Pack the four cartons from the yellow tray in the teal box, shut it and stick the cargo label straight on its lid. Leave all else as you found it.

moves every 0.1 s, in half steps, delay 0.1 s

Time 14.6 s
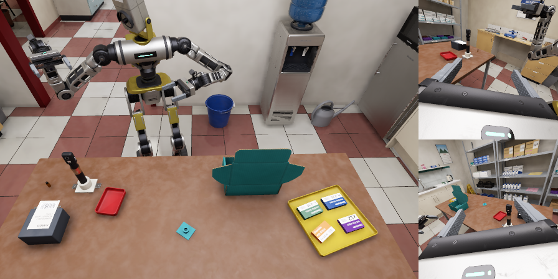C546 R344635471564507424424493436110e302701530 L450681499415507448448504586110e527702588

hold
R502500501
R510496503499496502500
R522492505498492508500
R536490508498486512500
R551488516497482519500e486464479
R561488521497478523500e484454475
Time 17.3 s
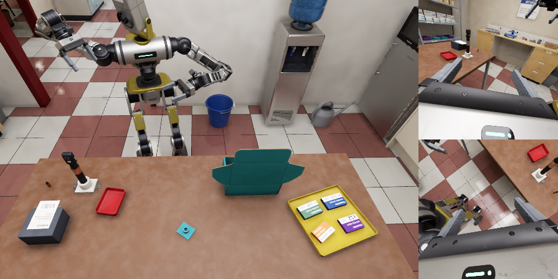C546 R359648507550583474459496409110e291634573 L450681499415507448448504586110e527701588

R488500510506508494500e509500530
R493498505e505502516
hold
hold
hold
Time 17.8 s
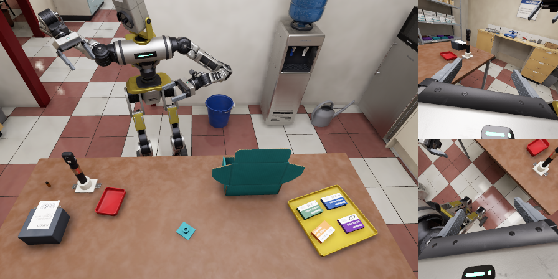C546 R356648509551582474455500411110e293634577 L450681499415507448448504586110e527702588

L516504495503500495500
L537510490507498490500
L563518484513496484500
L582526478517496477492
L593528474519496474500
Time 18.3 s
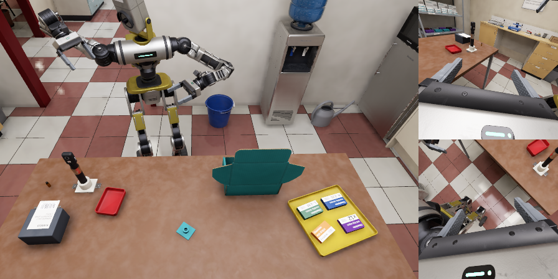C546 R356648509551582474455500411110e293634577 L460684496417518448447503585110e529698589

L595528474519496474489
L596528476520496475500
L596528476520496475488
L597526475519496474500
L597526475519496474494
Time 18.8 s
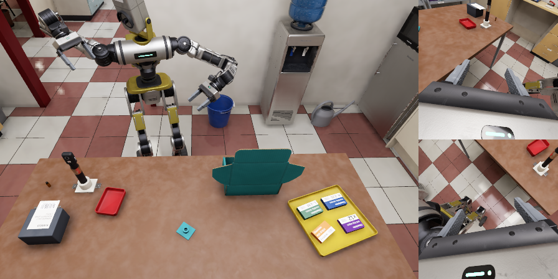C546 R356648509551582474455500411110e293634577 L488692489428549451445501583079e534688584

L596528476519496474500
L591526478519496474500
L572520484516496479500
L549512490510498485500
L523506494
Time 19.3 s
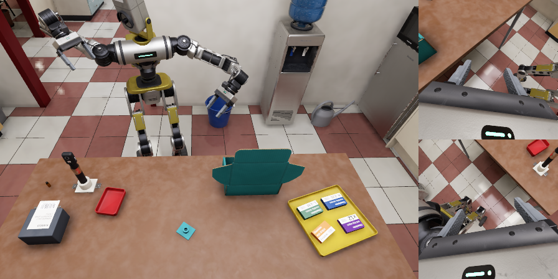C546 R356648509551582474455500411110e293634577 L509698484440569458443500582073e534683575

L508502498
hold
hold
hold
B500500506
B501500516
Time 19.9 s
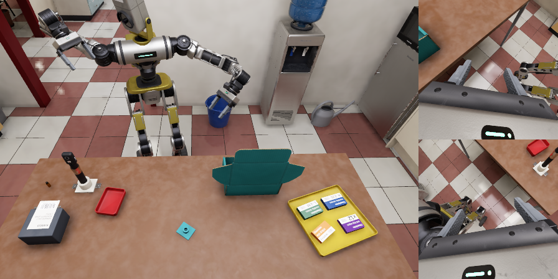C546 R357648508551582474455500411110e293634577 L511698484441569458442500581073e534683575

B502500528
R503500499 B503500539
L502500501 B503500549
B503500558
L501500503500498500500 B504500565
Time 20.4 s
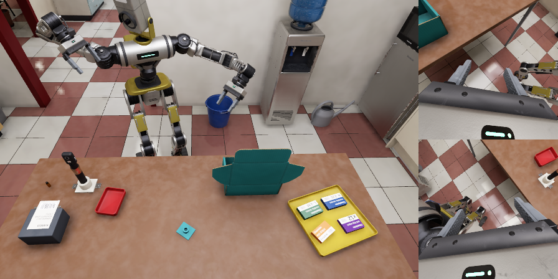C546 R370648500555582482470500405110e296634558 L525698500449569449430500572073e534683594

B504500571
B505501576
B505501579
L502502501 B505500579
B504500578
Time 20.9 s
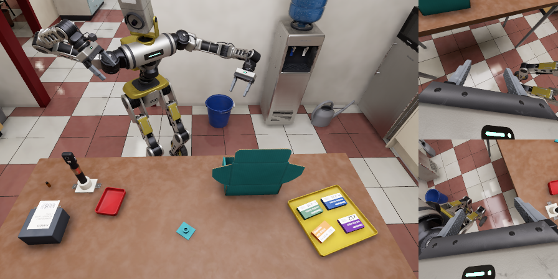C546 R396648491557582498497500400110e309634525 L545698534465569437412500548073e528683627

R500500500 B504500576
B504501572
B504500565
B504500558
R498500499 B503500549
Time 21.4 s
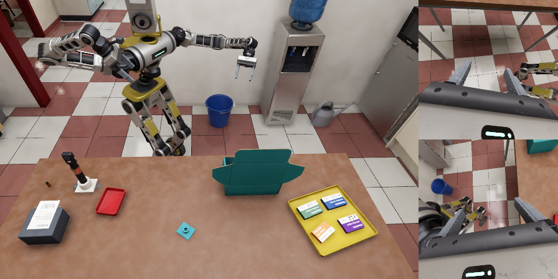C546 R421648489556582513523500403110e328634500 L554698569483569430403500524073e513683654

R498500499 L499500497 B502500539
B502500528
B501500517
R498500499 L500500496 B501500507
B505500501
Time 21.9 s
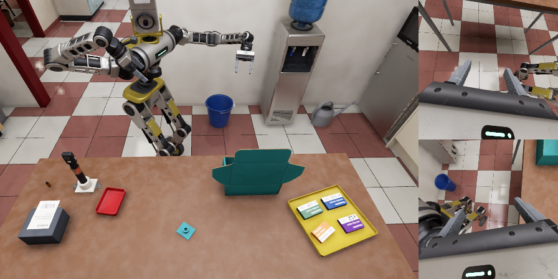C546 R430648489554582518532500405110e336634492 L555698582489569429401500515073e507683663

B512500499
B520500499
B528500500
L502500501 B535500500
B541500500
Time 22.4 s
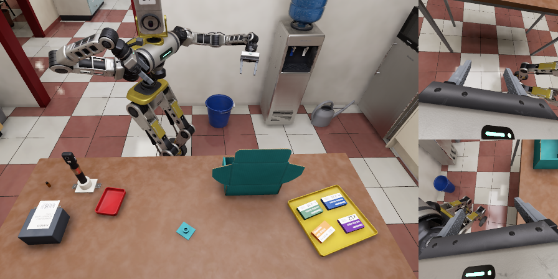C546 R440648484555582518532500405110e346634487 L565698576489569429401501516073e518683657

B547500500
B553500501
B558500500
B562500500
B566500500
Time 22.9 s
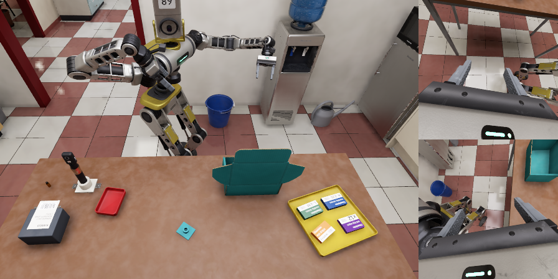C546 R466648471555582518532500405110e372634474 L592698563489569429401500516073e543683644

B569500500
B571500500
B572500500
B573500500
B572500500
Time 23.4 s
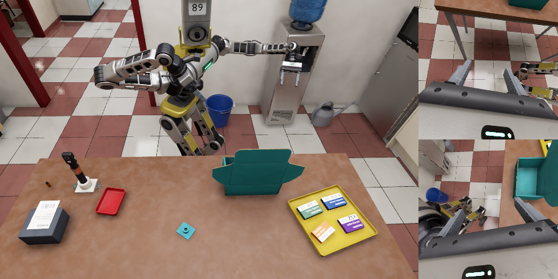C546 R500648454554582518532500405110e406634457 L626698546489569429401500516073e578683627

B571500500
L500500500500502500500 B570500500
B567500500
B563500500
B559500500
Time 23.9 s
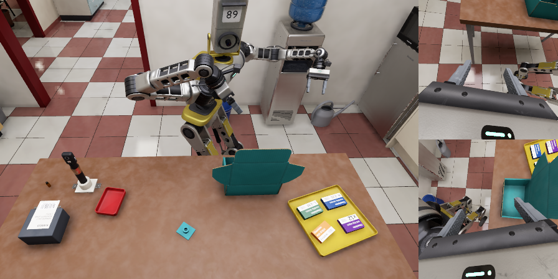C546 R533648438554582518532500405110e439634440 L659699529488569429401500516073e611683610

L497498501 B555500500
B549500500
B543500500
B536500500
B529500500
